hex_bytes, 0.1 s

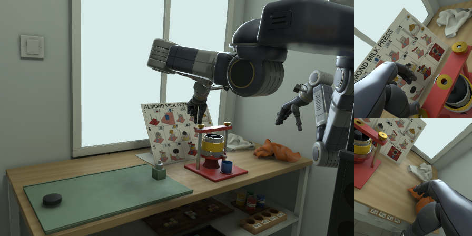R 502 230 1231, 0 100 0, -50 0 87, 96, tips 15 -12 123, 21 106 124, 4 106 125, -13 107 122, -28 104 102. L 112 243 1242, 0 100 0, 14 0 -99, 44, tips 7 -22 123, 24 -81 126, 7 -81 125, -10 -40 66, -21 -39 60. Base. Camera 452, 1 18 98, 100 -6 0

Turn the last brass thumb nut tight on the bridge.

7F88008038008008000008008008008008008008008008008008008008008008008038417FF80680076C75A8168148068008008008008008008008008008008008008017FE7FD
